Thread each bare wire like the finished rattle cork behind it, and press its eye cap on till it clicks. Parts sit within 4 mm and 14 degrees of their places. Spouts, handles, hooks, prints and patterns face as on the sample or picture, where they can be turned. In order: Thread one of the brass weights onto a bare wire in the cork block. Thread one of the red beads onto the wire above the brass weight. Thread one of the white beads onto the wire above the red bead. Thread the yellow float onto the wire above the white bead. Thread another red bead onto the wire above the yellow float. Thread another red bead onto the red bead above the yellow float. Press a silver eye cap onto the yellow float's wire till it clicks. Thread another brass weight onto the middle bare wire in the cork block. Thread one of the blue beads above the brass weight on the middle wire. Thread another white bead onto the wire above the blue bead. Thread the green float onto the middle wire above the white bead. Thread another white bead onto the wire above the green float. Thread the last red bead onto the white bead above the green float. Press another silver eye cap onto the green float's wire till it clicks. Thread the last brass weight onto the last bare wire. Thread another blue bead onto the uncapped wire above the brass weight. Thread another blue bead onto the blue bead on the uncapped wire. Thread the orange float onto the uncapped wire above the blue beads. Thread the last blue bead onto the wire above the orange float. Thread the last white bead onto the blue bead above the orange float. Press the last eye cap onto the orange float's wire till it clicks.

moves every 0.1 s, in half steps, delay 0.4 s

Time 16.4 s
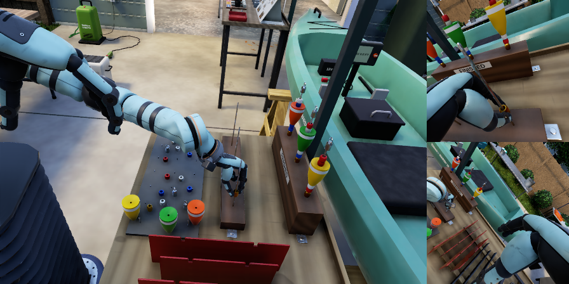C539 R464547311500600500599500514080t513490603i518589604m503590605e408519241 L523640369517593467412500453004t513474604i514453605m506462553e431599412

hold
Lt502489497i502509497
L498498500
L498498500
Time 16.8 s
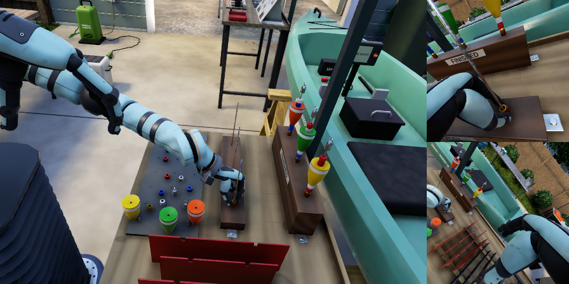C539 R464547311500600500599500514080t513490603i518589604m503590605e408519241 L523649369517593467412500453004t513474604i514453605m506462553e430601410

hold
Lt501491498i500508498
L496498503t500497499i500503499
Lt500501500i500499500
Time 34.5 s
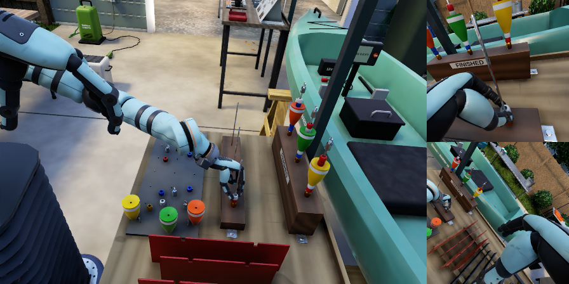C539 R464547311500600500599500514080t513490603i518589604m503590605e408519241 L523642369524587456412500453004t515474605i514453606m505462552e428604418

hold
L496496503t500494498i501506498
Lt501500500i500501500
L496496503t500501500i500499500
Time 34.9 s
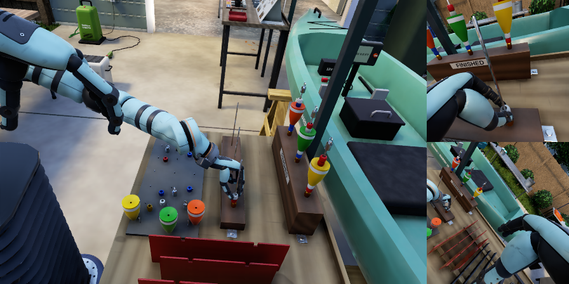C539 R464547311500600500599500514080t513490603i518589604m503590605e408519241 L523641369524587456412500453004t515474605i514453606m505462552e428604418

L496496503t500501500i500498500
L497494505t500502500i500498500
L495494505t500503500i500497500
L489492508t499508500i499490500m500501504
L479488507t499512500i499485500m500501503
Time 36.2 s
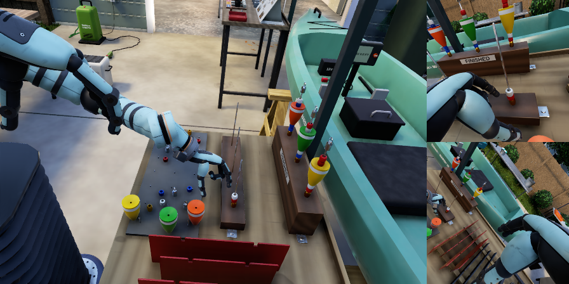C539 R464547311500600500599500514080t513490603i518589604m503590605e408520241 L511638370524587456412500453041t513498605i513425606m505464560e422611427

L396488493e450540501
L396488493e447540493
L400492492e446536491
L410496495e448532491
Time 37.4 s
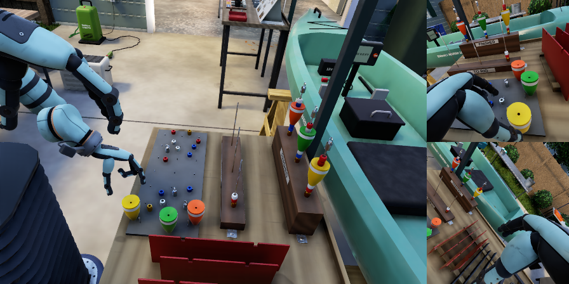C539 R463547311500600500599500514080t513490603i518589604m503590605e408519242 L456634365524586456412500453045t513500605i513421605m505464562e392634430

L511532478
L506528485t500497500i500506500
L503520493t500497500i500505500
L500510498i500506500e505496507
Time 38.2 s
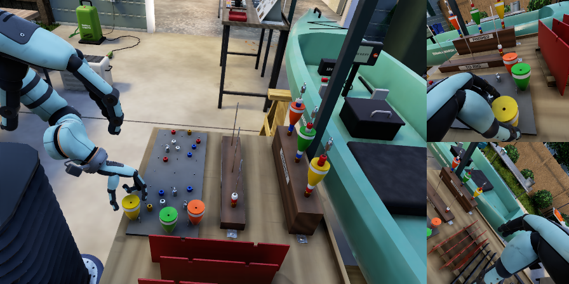C539 R464547310500600500599500514080t513490603i518589604m503590605e408519242 L458643361524587456412500453037t513496605i513429605m505464562e393634429

Lt500497500i500505500
Lt500496500i500504500
Lt500496500i500505500
Lt500498500i500502500
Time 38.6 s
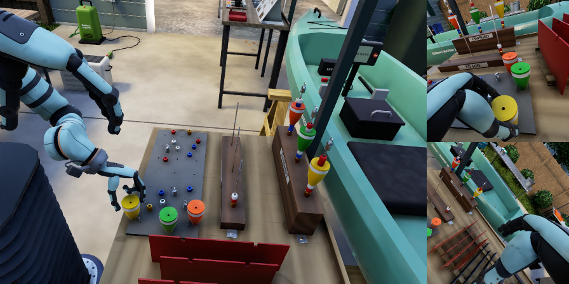C539 R464547311500600500599500514080t513490603i518589604m503590605e408519242 L458643360524587456412500453030t513493605i513436605m505464562e394634430

L498496500t500494500i500506499m500500499
L498490500t500490499i501509498m500500497
L498480502t500489499i501510498
L498466502t500488498i501512497m500500497
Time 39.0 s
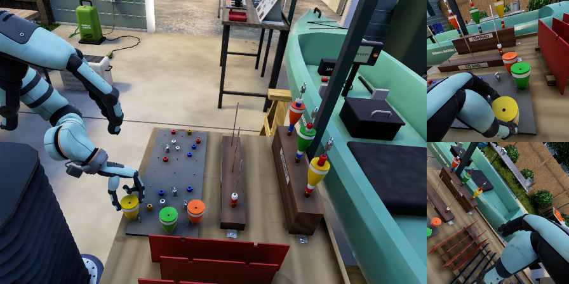C539 R464547311500600500599500514080t513490603i518589604m503590605e408519242 L458643361524587456412500453027t513491605i513440606m505464562e394634430

L500454502t500488498m500500497
L517436504e536484485
L536424509m500500497e561466491
L559422516e572454498
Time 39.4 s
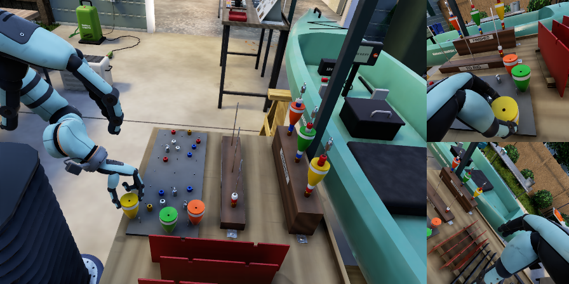C539 R464547311500600500599500514080t513490603i518589604m503590605e408519242 L459641361524587456412500453025t513489605i513441605m505464559e394634429

L576426520e575448499
L584432520m500500498e569446500
L586436522e563442501
L588438522e557440502
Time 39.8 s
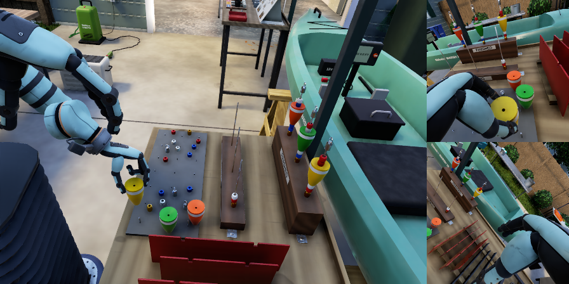C539 R463547310500600500599500514080t513490603i518589604m503590605e408519242 L464627362523587456412500453024t513489604i513441605m505464556e401630426

L590440524m500499499e553436503
L590444526e551434503
L592446525e546432499
L592448525e544430494
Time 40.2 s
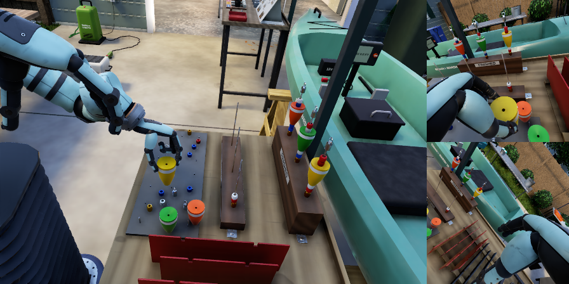C539 R464547311500600500599500514080t513490603i518589604m503590605e408520242 L481614365523587456412499453024t513489604i512441605m505464554e416619425

L588452522e537430491
L572460520
L551468517
L526482510
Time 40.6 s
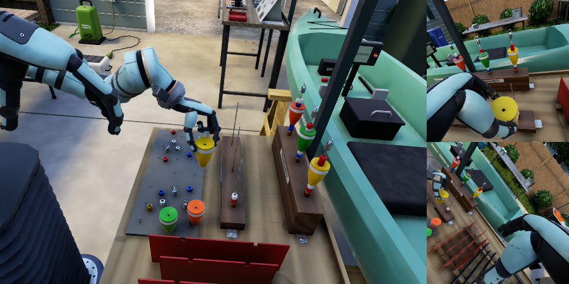C539 R464547311500600500599500514080t513490603i518589604m503590605e408520241 L502602370523587456412499453025t513489604i512441605m505463553e428604425

L507494505
hold
hold
hold
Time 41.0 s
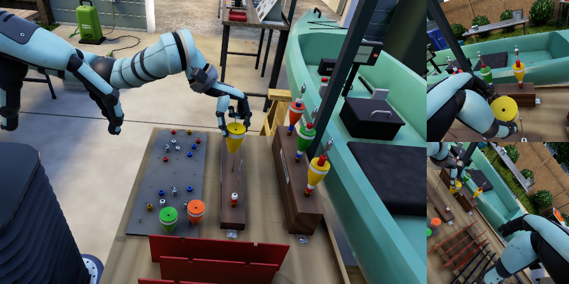C539 R464547310500600500599500514080t513490603i518589604m503590605e408519241 L519593374523587456412499453025t513489604i512441605m505463553e434590423

hold
L514500482
L527502466
L519504475
L505506491
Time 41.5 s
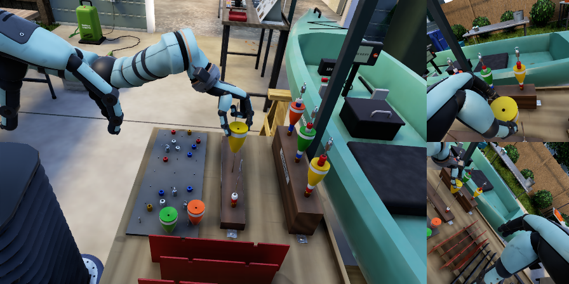C539 R464547311500600500599500514080t513490603i518589604m503590605e408519241 L520593374523587456412500453025t513489604i512441605m505463553e435590423

L498508500
L497514505
L496522503
L496534501
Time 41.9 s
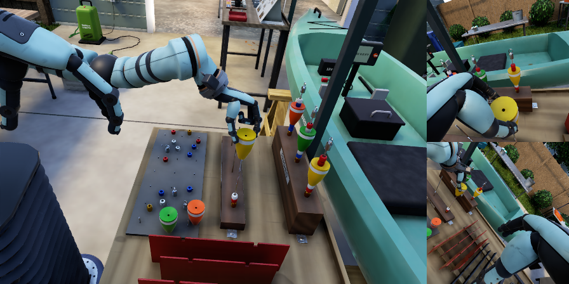C539 R464547310500600500599500514080t513490603i518589604m503590605e408519241 L524594369523587456412500453025t513489604i512441605m505463553e436586418

L498554502
L498568502
L496576503
L496576503
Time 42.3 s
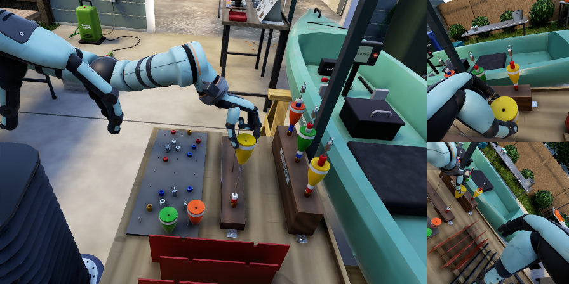C539 R463547311500600500599500514080t513490603i518589604m503590605e408519241 L524598369524587456412500453025t513489604i512441605m505463553e436588418

L498564502e490520501
L498548502e494512501
L496532503e496508499
L496518501
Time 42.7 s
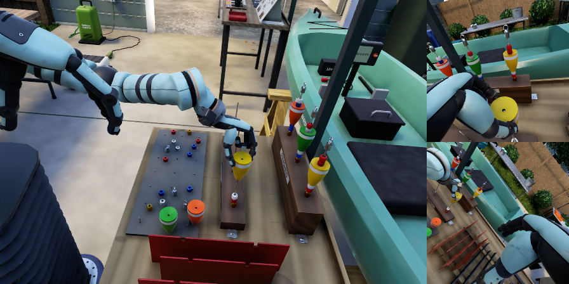C539 R463547310500600500599500514080t513490603i518589604m503590605e408519241 L524613369523587456412500453025t513490604i512441605m505463553e433596418

L498506500
hold
L496496503
Lt499487499
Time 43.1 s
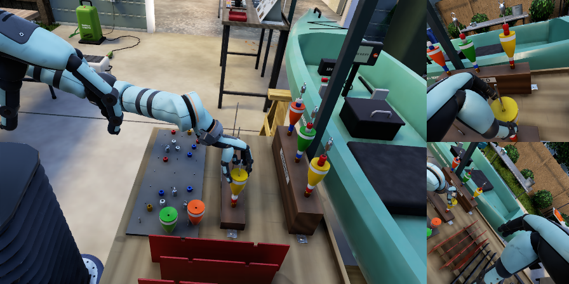C539 R463547311500600500599500514080t513490603i518589604m503590605e408519241 L524625369524587456412500453025t513490604i513442605m505463553e431599418

Lt499490499i501508498
L496496503t500497500i501503500
L497496505t500501500i500499500
Li500499500
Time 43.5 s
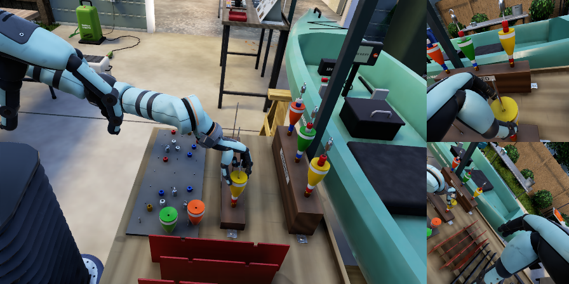C539 R463547311500600500599500514080t513490603i518589604m503590605e408519241 L524626369524587456412500453025t513490604i513442605m505463553e430600418

L496496503t500502500i499498500
L495494505t500502500i500498500
L493492507t500505500i500493500m500500501
L490490512t500504500i500490500m500501505
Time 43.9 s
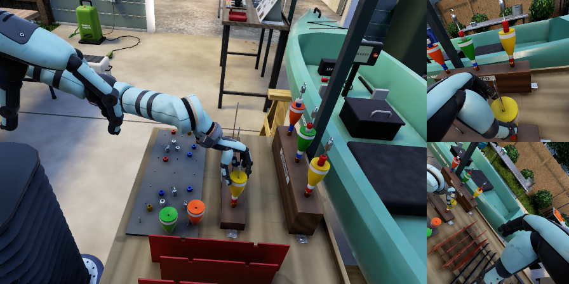C539 R464547310500600500599500514080t513490603i518589604m503590605e408519241 L524626369524587456412500453027t513491604i513441605m505463553e430600419

L482486519t500501500m500500505
L464486533500504500500t500498500m500500505
L446490546500508500500t500497500m500500505
L430498560500512500500
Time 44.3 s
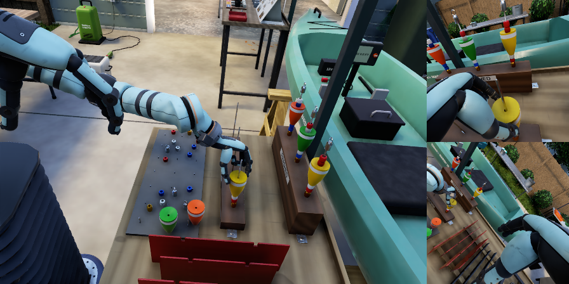C539 R464547311500600500599500514080t513490603i518589604m503590605e408519241 L523626370524587456412500453031t512494604i512437605m505463553e430600419

L419506572500514500500
L418512576500516502500m500500501e436532592
L418516576500516502500e432522590
L420520578498516502500
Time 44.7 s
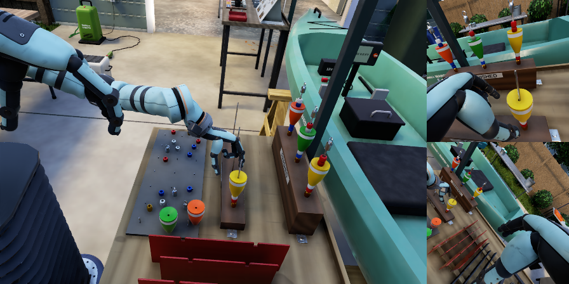C539 R464547310500600500599500514080t513490603i518589604m503590605e408519241 L516623377523587455410500455035t513494604i512429605m505463560e426606428

L420520578498516502500
L422522580500516500500
L424524579500516500500
L426526577500516502500
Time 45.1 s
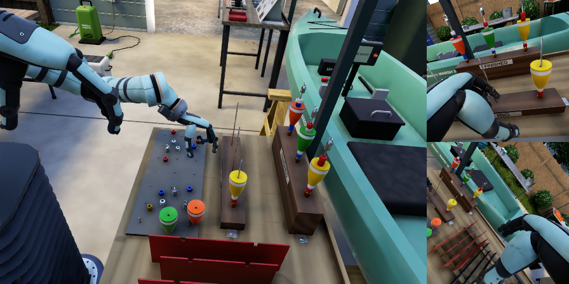C539 R463547311500600500599500514080t513490603i518589604m503590605e408520241 L499626393518587454406501465034t513493604i512429605m505464562e412613447

L432526572500514502500
L447526554500512500500
L465524535500508500500
L482512519
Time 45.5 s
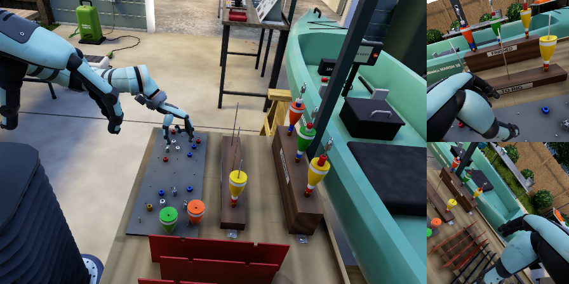C539 R463547311500600500599500514080t513490603i518589604m503590605e408519241 L484631408513587452403501475034t513493604i512429605m505464562e393615464

L495502505
hold
hold
hold
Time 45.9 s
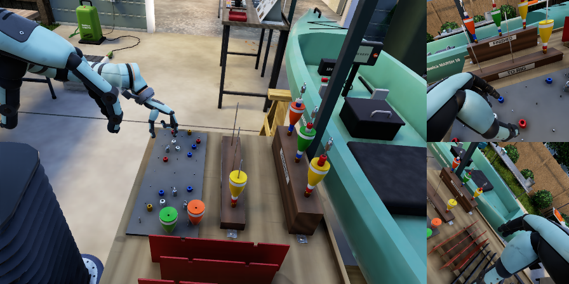C539 R463547311500600500599500514080t513490603i518589604m503590605e408519241 L470638422508587451401501485034t513493604i512429605m505464562e377612473

hold
L498498498
hold
L498498498
hold
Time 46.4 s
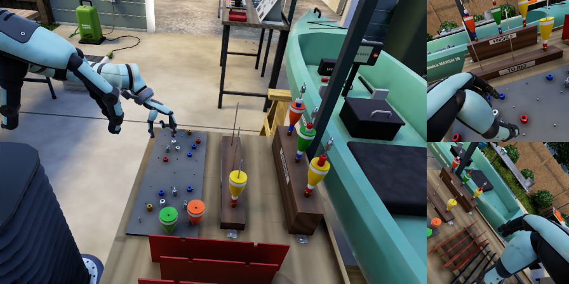C539 R463547311500600500599500514080t513490603i518589604m503590605e408519242 L470638423507587451401500485034t513493604i512429605m505464562e377612473

hold
L501510490t500495500i500505500
L505526479
L509538475500502500500t500495500i500505500
L508544473t500496500i500505500
L507544477t500496500i500505500
L504538483t500496500i500505500
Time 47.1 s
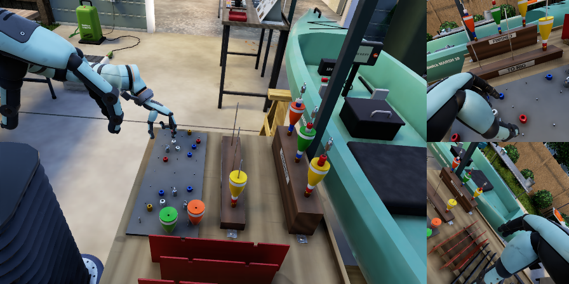C539 R463547311500600500599500514080t513490603i518589604m503590605e408519241 L470640422507587451401500485033t513492604i512430605m505464562e377613473

L501528490t500496500i500505500
L499518496t500496500i500505500
L500512498t500496500i500505500
L500506498t500496500i500505500
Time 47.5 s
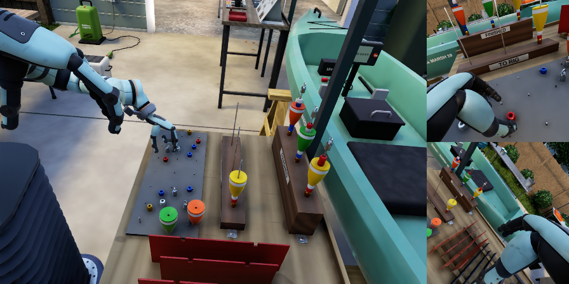C539 R464547311500600500599500514080t513490603i518589604m503590605e408519242 L472648417507587450401500486025t513487604i512436605m505464562e379619467

Lt500496500i501505500
L498498500t500495500i501505500
Lt500495500i501505500
Lt500495500i500505500
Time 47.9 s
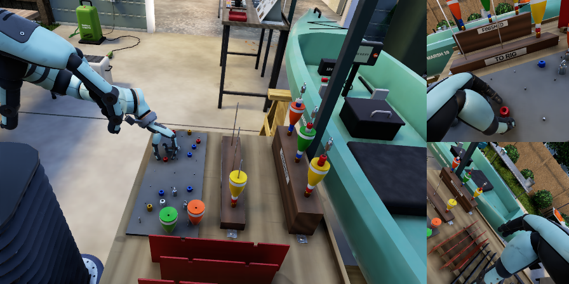C539 R463547311500600500599500514080t513490603i518589604m503590605e408519241 L472655415507587450401500486018t513483605i512442605m505464562e379621465

Lt500495500i500505500
Lt499495500i500505500
Lt500497499i501503499
Lt500493498i501507497m500500499
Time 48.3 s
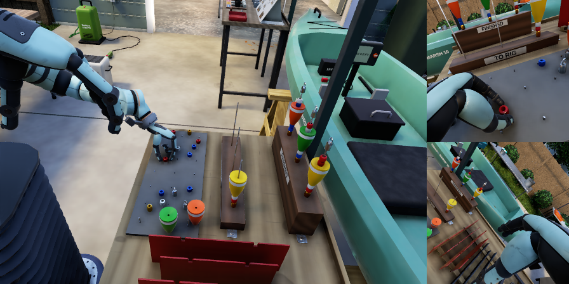C539 R463547311500600500599500514080t513490603i518589604m503590605e408519241 L472656415507587451401500486009t513477605i513448605m505464562e378621464

Lt501489496i502511495m500500497
hold
Lt501488496i502511496m500500497
L500490498m500500497
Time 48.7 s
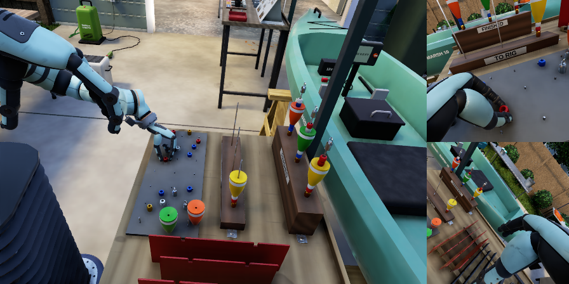C539 R463547311500600500599500514080t513490603i518589604m503590605e408519241 L472655415507587451401500486005t513474605i513451606m505464562e378621464

L501480496
L507466491500498500500m500500497
L516452484500496500500
L532438469500492500500
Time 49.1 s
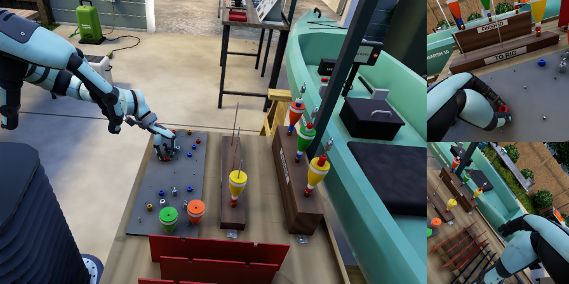C539 R463547311500600500599500514080t513490603i518589604m503590605e408519242 L472656415507587451401500486004t513474604i514452605m505463559e378621464

L544430457500488500500t502489497m500500498
L553428450500486500500
L559430447500486500500
L561434445500488500500m500499498
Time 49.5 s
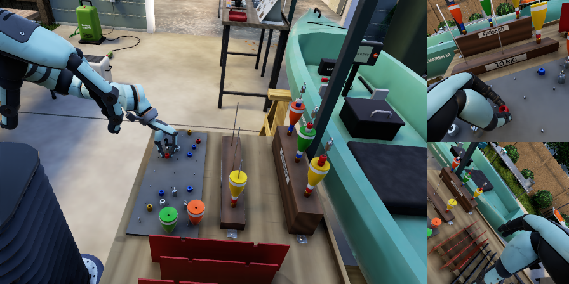C539 R463547311500600500599500514080t513490603i518589604m503590605e408519241 L475649413508587451401500485004t512473604i514452605m505463556e382620464

L561436443500488498500
L562438441500486498500
L562438441500486498500
L563440443500486498500
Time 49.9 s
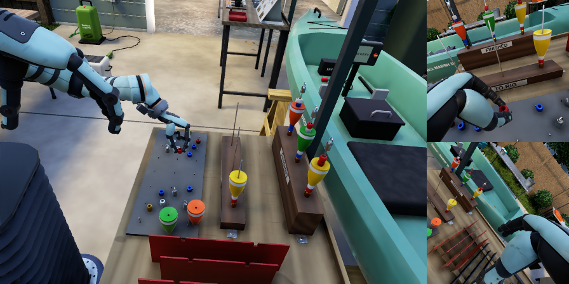C539 R464547311500600500599500514080t513490603i518589604m503590605e408519242 L487634402512587452403500475004t513474604i514452605m505463554e398618457

L563442443500486500500
L562444441500486500500
L561448445500486498500
L548456455500490498500
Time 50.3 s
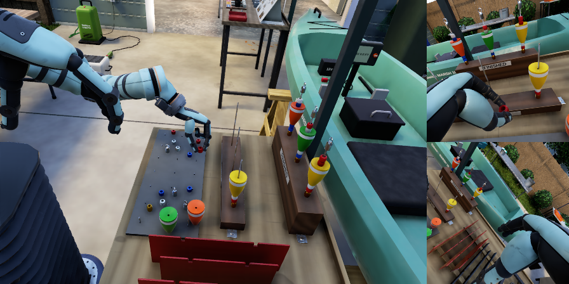C539 R464547311500600500599500514080t513490603i518589604m503590605e408519241 L501621389517587453406500466004t513474604i514452605m505462553e416612443

L534466469500492498500
L518480485
hold
hold
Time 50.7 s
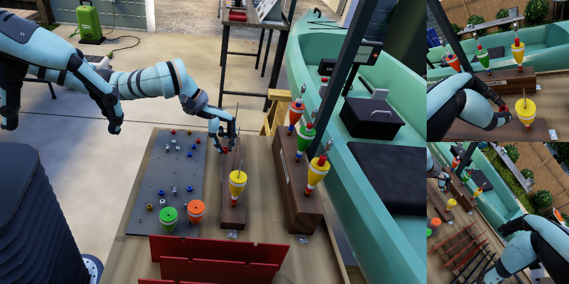C539 R464547311500600500599500514080t513490603i518589604m503590605e408519241 L516609376521587455410499456004t513474604i514452605m505462553e429600427

hold
hold
hold
hold
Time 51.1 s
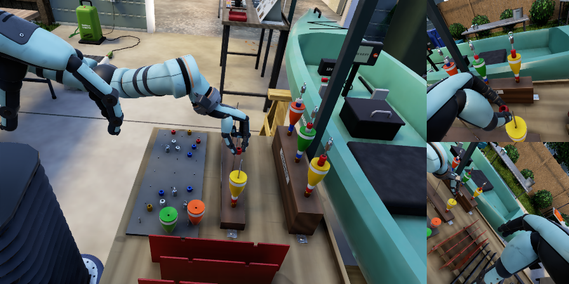C539 R464547310500600500599500514080t513490603i518589604m503590605e408519241 L521605371523587456412500453004t513474604i514452605m505462553e433594421

L497498505
hold
hold
L498496502
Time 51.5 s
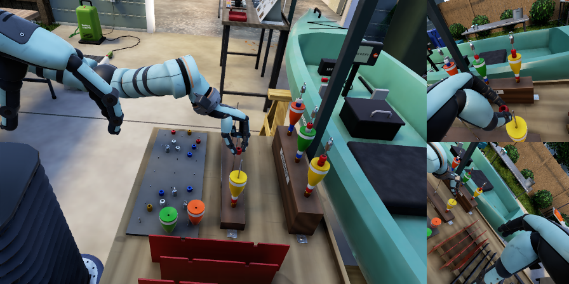C539 R464547310500600500599500514080t513490603i518589604m503590605e408519241 L521605372524587456412500453004t513474604i514452605m505462553e433595421

hold
L501498494
L510500482
L512502482
L505504491
